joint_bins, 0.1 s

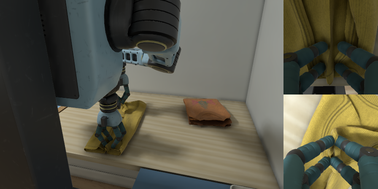R joints 63 1 -78 60 -119 86 -64, 502 30 68, 0 0 -100, 52 -86 -1, 0, tips 20 -1 129, 19 11 133, -19 6 132, -19 -7 132. L joints 56 11 -104 110 -129 85 14, 241 -37 17, 0 0 -100, -2 -100 0, 13, tips 19 17 131, 19 -12 130, -19 -16 131, -19 14 130. Torso joints 756. Base. Camera -339 -333 465, 89 27 -38, 28 -96 -2

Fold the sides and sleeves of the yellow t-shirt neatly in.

128 125 128 124 128 127 126 0 128 128 128 128 128 128 128 128 128 128 128 128 128 128 128 128 128 128 128 31 128 128 128 128 128 128 128 128 128 128 128 128 128 128 128 128
